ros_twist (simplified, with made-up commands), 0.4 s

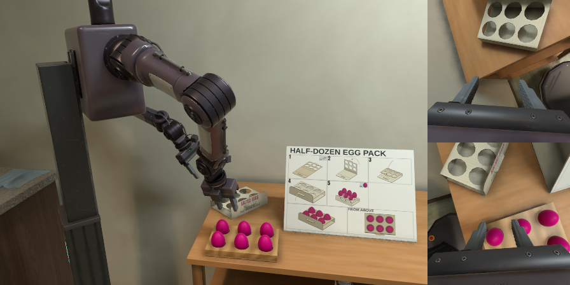R 335 -234 108, 38 18 -91, 57 -82 8, 47. L 404 84 120, 46 -26 -85, -87 -33 -37, 74. Base. Camera -199 -1147 677, 45 84 -31, 87 -49 -5

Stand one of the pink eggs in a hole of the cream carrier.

right_twist: {linear: {x: -0.072, y: -0.011, z: -0.001}, angular: {x: -0.04, y: 0.19, z: -0.65}}
right_gripper: {position: 0.047}
left_twist: {linear: {x: 0.000, y: 0.000, z: 0.000}, angular: {x: 0.00, y: 0.00, z: 0.00}}
left_gripper: {position: 0.074}
cmd_vel: {linear: {x: 0.000, y: 0.000}, angular: {z: 0.000}}
